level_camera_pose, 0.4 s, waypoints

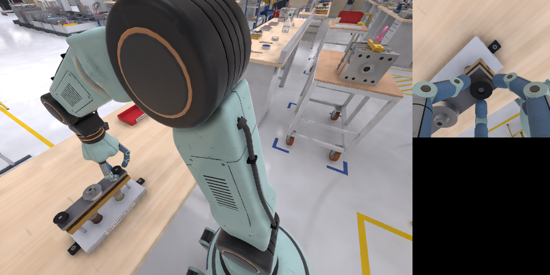R -302 446 304, 0 100 0, 98 0 -22, 37, tips 0 -25 146, 23 13 147, -24 14 147. Base. Head -66 45. Camera 1467, 0 70 71, 100 0 0
R424611326500600500598500478037t500500500i500500500m500500500 B500500500 E500500

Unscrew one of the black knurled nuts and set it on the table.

R424611326500600499599500511022t500507498i491494497m511493497
